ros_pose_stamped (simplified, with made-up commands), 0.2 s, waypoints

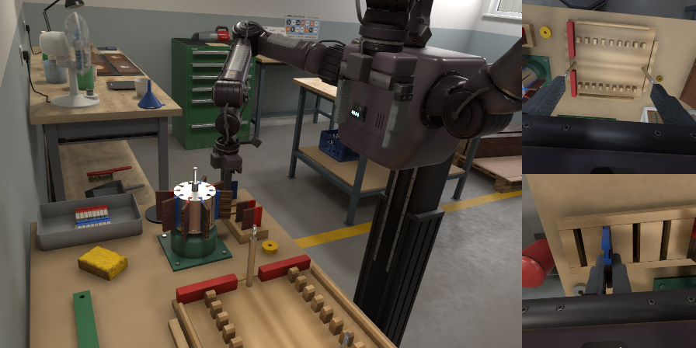R 393 -249 67, 0 0 -100, 0 100 0, 7. L 375 238 424, 0 0 -100, 0 100 0, 110. Base. Camera 812 688 609, -45 -79 -43, -89 46 9
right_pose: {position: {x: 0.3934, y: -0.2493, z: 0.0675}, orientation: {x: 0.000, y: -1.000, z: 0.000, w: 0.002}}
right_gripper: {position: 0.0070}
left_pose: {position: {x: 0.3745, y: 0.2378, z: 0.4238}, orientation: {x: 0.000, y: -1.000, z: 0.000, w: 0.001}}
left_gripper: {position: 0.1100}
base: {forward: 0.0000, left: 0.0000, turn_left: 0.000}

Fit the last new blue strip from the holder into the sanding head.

right_pose: {position: {x: 0.3938, y: -0.2490, z: 0.0877}, orientation: {x: 0.000, y: -1.000, z: 0.000, w: 0.002}}
right_gripper: {position: 0.0000}
left_pose: {position: {x: 0.3747, y: 0.2379, z: 0.4238}, orientation: {x: 0.000, y: -1.000, z: 0.000, w: 0.001}}
base: {forward: 0.0000, left: 0.0001, turn_left: 0.000}
